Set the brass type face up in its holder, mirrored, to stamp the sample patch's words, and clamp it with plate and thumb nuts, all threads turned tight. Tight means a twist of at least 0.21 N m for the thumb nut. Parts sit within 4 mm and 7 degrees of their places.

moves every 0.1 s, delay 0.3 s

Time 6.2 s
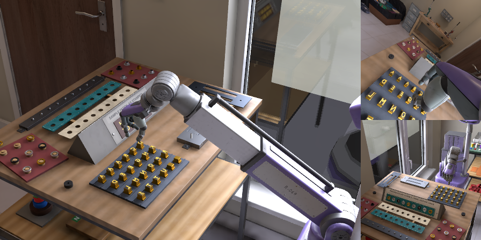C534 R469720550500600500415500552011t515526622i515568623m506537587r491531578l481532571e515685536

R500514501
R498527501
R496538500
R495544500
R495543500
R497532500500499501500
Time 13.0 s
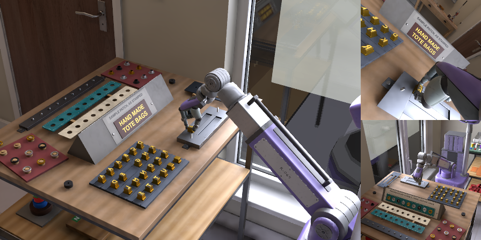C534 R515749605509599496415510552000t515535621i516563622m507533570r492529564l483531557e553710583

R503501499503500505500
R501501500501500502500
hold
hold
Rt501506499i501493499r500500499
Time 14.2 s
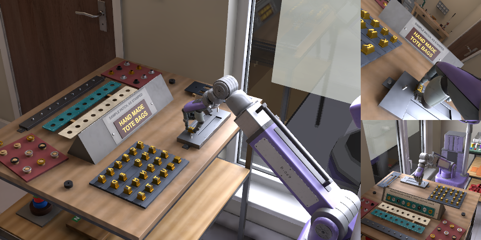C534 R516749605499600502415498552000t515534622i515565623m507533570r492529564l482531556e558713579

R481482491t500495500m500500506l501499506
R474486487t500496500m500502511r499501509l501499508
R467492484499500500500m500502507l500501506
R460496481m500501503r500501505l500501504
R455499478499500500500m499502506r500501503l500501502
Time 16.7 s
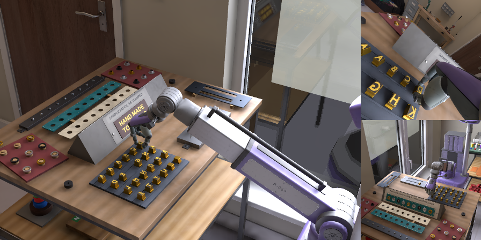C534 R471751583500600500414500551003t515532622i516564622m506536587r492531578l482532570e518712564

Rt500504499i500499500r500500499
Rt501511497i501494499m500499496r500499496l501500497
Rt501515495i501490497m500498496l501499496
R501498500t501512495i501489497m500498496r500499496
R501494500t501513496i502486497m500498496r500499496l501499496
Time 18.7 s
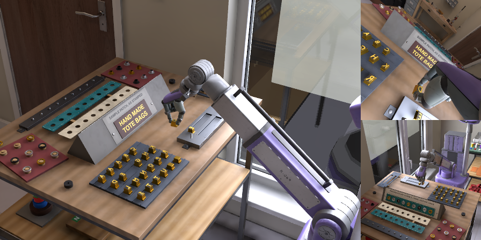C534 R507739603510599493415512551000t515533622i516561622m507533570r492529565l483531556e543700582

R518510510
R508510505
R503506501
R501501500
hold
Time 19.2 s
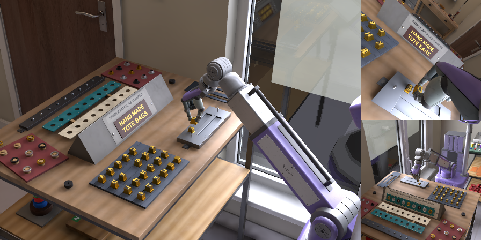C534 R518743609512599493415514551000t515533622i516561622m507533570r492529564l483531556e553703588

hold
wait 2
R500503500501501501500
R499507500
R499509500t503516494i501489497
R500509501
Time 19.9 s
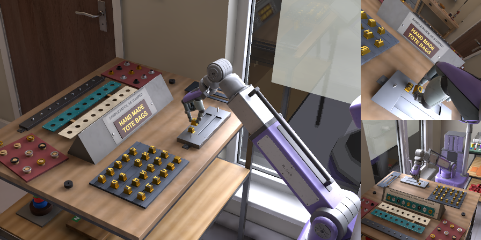C534 R518744609512599493415513551000t515533622i516561622m507533570r492529564l483531556e553704588

R501507500
R501505500
R499503500
R498502500501500501500
R500501499502500504500
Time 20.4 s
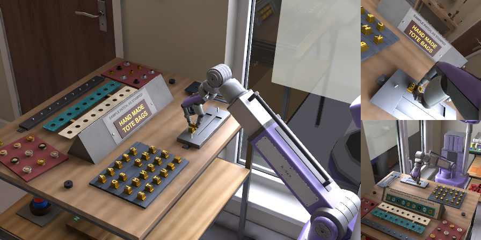C534 R518748609511599493415513552000t515534622i516561622m507533570r492529564l483531556e553708587

R502502498504500507500
R503502498505500508500
R503502498504500507500
R502502499503500505500
hold
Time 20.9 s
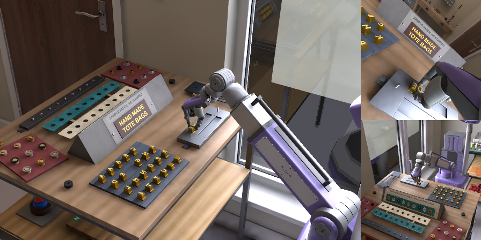C534 R517750609503600499415504552000t516534622i516561622m507533570r492529564l483531556e557712584

hold
hold
Rt501508498i501495499
R500501500500501500500t500501500i500501500r500500499
Rt500499500r500500499
R501500500500500500500t500499500r499500500
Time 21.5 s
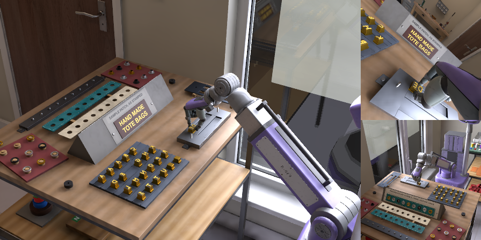C534 R518750608499600501415498552000t515534622i516562622m507533570r492529564l483531556e559714582

R500494500t500498500i499500500r499500500
R499487499i500501500r500500499
R494480494t500495500i499504501m500500501r501500500l500500501
R487478489t500494500i499505501m500502505r500500503l499501505
R478482481t500496500m500501510r499502509l500499507
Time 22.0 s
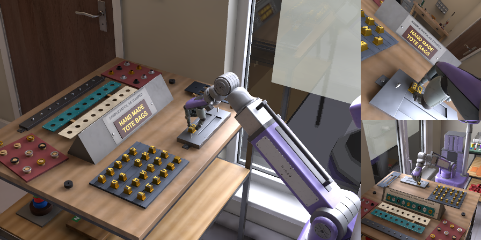C534 R517747608499600501415498553001t515531622i516564622m507533570r492529565l483531556e559711582

R470487474i500502500m499502512l500500507
R464494469499500500500r499501506l500499506
R461498466m500502504r500501504l500500505
R459499465499499500500m500501503r500501503l500500504
R459499465m500501503r500501503
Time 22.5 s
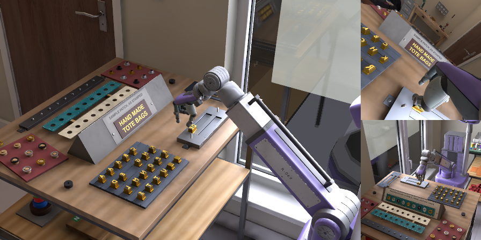C534 R502740595500600501415499553010t515526622i515568623m506535583r491530574l482530565e547704574

R459499464l500501502
R459500464
R459499465m500500501l500502502
R460499466l500501501
R459500465499500500500l500501501
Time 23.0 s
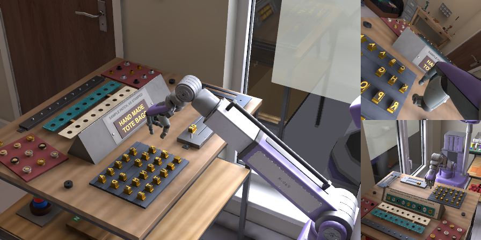C534 R481740578500600500415500552011t515526622i515569623m506536586r491531578l482531569e527703559

R460501465
R466505470
R473510476
R484512486l500500501
R494512494
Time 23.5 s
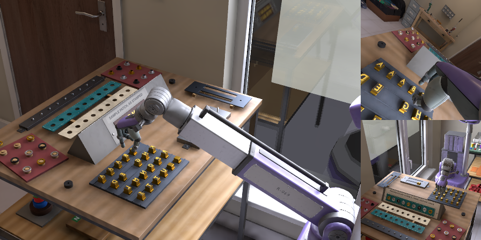C534 R459741560501600500415501552011t515526622i515569623m506536587r491532578l482532570e506703545

R499507499
hold
R501499500
hold
R501500500
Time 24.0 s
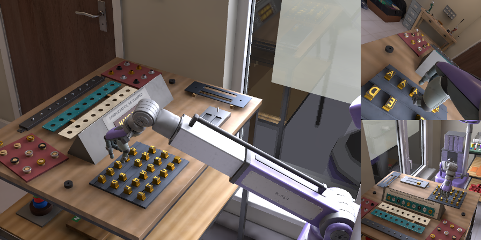C534 R455746556500600500415500552011t515526622i515569623m506536587r491532579l482532570e502707541

R502504501500499500500
R502508501t500502500
R502511500t500506500i500497500
R502510500
R502506500t500505500i500497500
Rt500505500i501496500
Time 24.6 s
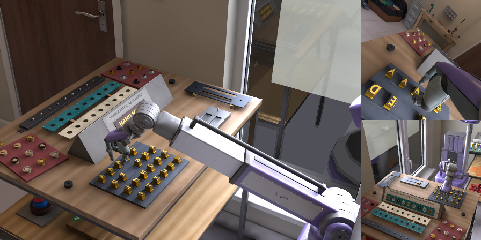C534 R455749556500600500414500551008t515529622i515568623m506536587r491532579l482532570e503710541

Rt500505500i501495499
Rt500502500i500499500
Rt500504498i500495499m500500499r500500499l501500500
Rt501509496i501490498m500499496r500499496l501500497
Rt501513495i502485497m500498496l502499496
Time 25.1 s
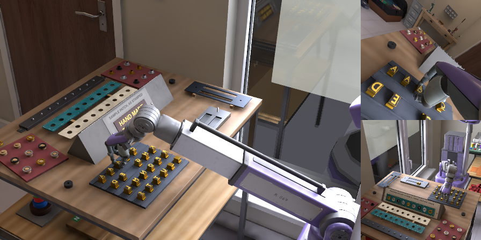C534 R455751556500600500414500551001t515534623i516564623m506536587r491532579l482532570e503711541

Rt502512495m500498496r500499496l502499496
R501498501t502513495m500498496r500499496l502499496
R501493501t502514495m500498496r500499496l501499496
R502487501m500499496r500499496l501499496
R505479504i502489497m500499496r500499496l501500496
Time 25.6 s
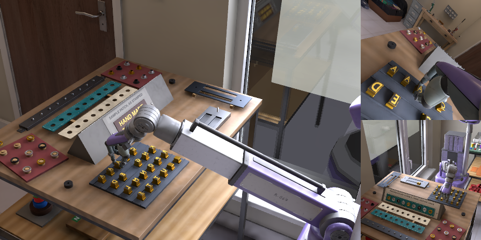C534 R455751556500600500414500551000t515534622i516562622m506534581r492530574l484531564e503711541

R510474508m501499496r500499496
R517476515i502488497m501499496r500499496l500500498
R524482521m500499496r500499496l500500498
R530490527499500498500
R535495532498500497500m500500497r500500496l500501499
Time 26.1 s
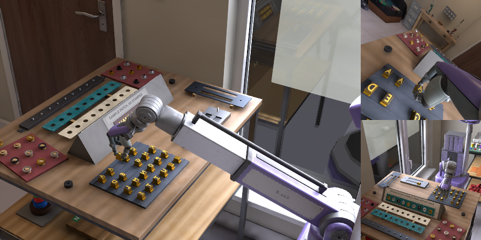C534 R460740560500600500414500551000t515535622i516563622m507532575r492529568l484530559e506703544

R538498535498500497500
R539498535499500497500
R540499535499500497500m500501498r500500497
R539499535499500497500
R539499535499500497500
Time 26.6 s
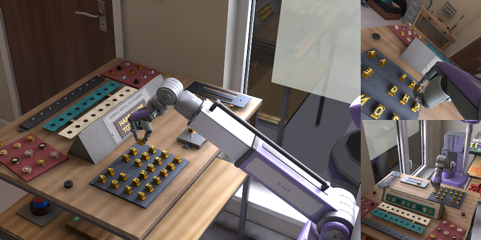C534 R479738577505600497414505551000t515535622i516563622m507532571r492528565l483531557e521700559

R540499536499500497500
R539499536498500497500
R539499535498500497500
R539499535499500497500
R538500534500500497500
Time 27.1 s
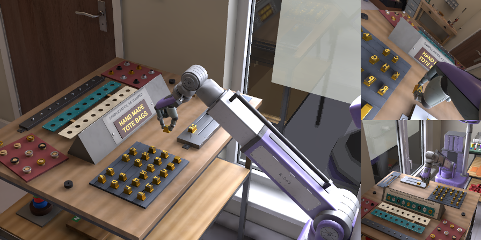C534 R498738594509599494414510551000t515535622i516563622m507533570r492528564l483531557e538700575

R535504531500500498500
R529508526
R519510517
R509510508
R503506502
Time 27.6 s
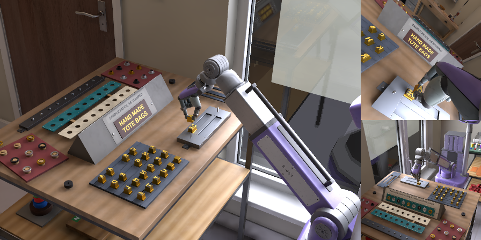C534 R518740610512599492415514550000t515535622i516563622m507533570r492528564l483531557e553701590

R501502500
hold
hold
hold
hold
hold
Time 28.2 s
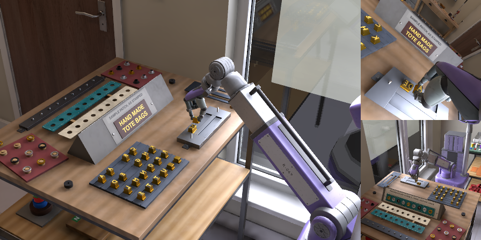C534 R520743612512599493415514550000t515535622i516563622m507533570r492528564l483531557e554704591

R500499500
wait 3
R501504500501500501500
R501507500502500501500
R501509499
R501509499
R501507500
R500505500
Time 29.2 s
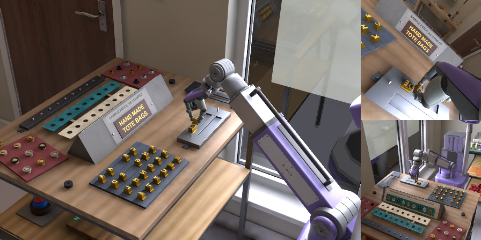C534 R520745613512599495415513551000t515535622i516563622m507533570r492528564l483531557e555706590

R499503500
R498501500
R500501499502500503500
R502502498504500507500
R503503498505500509500
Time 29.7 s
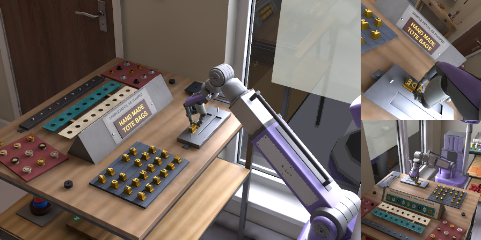C534 R519749612512599495415513551000t515535622i516563622m507533570r492528564l483531557e555709590

R503503498504500508500
R502502499503500505500
hold
hold
Rt501509497i501489498
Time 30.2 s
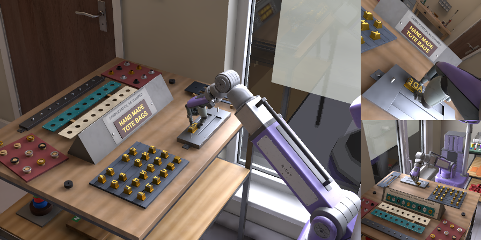C534 R520750612500600501414499551000t515535621i516563622m507533570r492528564l483531557e561714585

R500501500500501500500t500503499i500496499r500500499l501500500
Rt500499500i501500500r500500499l500500499
R501500500i500501500r499500500l500500501
R501495500t500499500i500501500r499500500l500500501
R500488498500499500500t500499500r500500501
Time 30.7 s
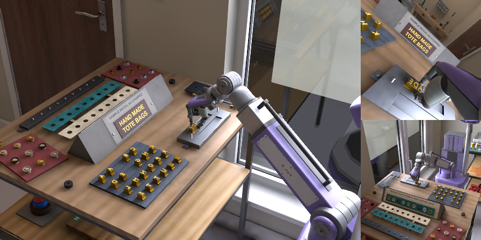C534 R520750612499600502415498552000t515535621i516564623m507533570r492528564l483531556e561714585

R496480492t500497500i500503500r501500500
R491477485t500495500i499504500m500500502r500500501l500500502
R485481476t500494500m500500506r499501506l500500506
R480487467499500500500i500501500m500500509l500500505
R476493460m499502508r500500505l500501508
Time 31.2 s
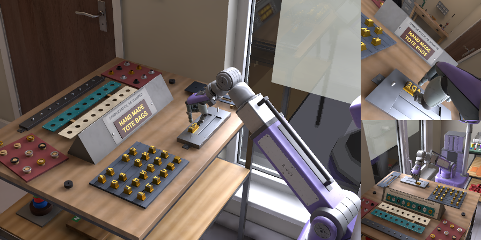C534 R517742607499600502414498551005t515530622i515568623m507533571r492528566l483531558e559708583

R473497456m499501505r500502506
R472499454m500501503l500501503
R473500454499500500500m500501503r499502504l500501502
R473499455m500501503l500501505
R473499455m500501503
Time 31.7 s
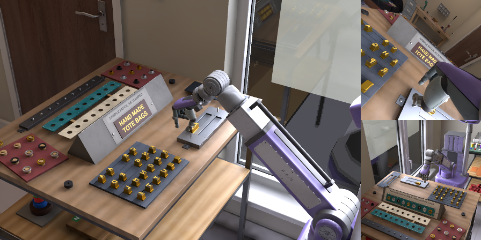C534 R504740587500600502414499551009t515527622i516568623m506534580r492530575l482532566e548705566

R473499455m500501503r500500501
R473500455499500500500m500501503
R473500455m500501503
R473499456
R473499456
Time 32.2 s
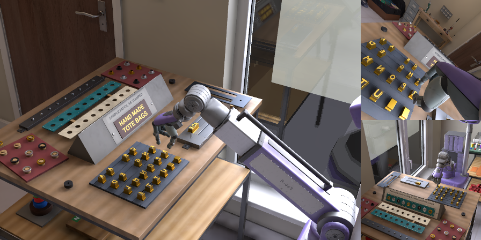C534 R487740560500600501414500552010t515527622i516568623m507535586r491531579l482532570e535704546

R474501456
R476506460
R480510468
R489512481
R496512492
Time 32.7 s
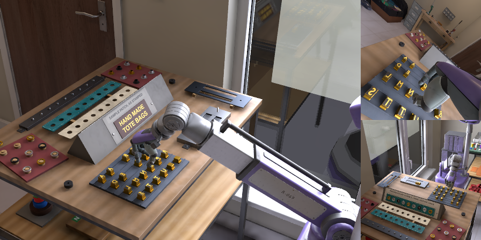C534 R474741540500600501414500552010t515527622i516568623m507536587r491531579l482532570e521704527

R500507498
R501502500499500500500
hold
hold
hold
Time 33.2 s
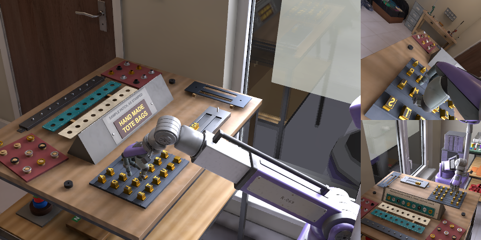C534 R471746534500600500414500552010t515527622i516568623m507536587r491531579l482532570e518708522

hold
R501499502
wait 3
R501504500
R501509500t500501500
R501511500t500504501i500496500
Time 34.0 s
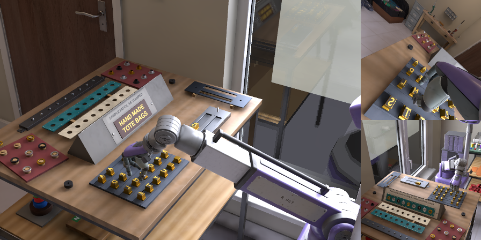C534 R471746534500600500414500552010t515527622i516568623m507536587r491531579l482532570e518708523

R501510500499499501500
R501506500t500504500
R501502501500500500500t500505500i500496500
Rt500505499i501495499
Rt500505500
